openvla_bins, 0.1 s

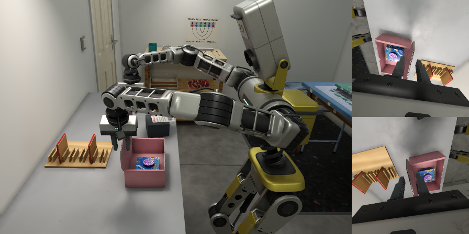R -193 -28 1153, -3 98 22, 100 2 5, 30. L -182 99 897, -4 76 65, -100 -2 -5, 30. Base. Camera 698, 4 -89 -45

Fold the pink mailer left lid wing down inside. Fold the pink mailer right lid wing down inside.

128 129 128 128 128 128 69 128 129 129 128 128 128 69 128 128 128
